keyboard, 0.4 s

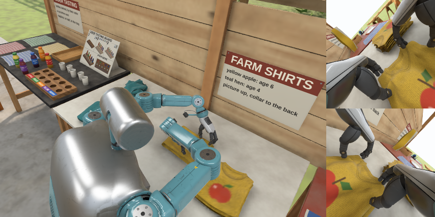R 180 859 767, 11 99 10, 95 -7 -31, 52, tips 15 13 124, 21 81 125, 4 81 125. L 273 859 876, 1 100 -1, -67 2 75, 52, tips 15 -13 124, 21 -80 126, 4 -80 125. Base. Camera 906, 3 60 80, 100 -4 0

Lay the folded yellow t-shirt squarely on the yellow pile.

R> d2 f18 w3 i1 q1 j4 L> a2 f18 w1 i1 j1
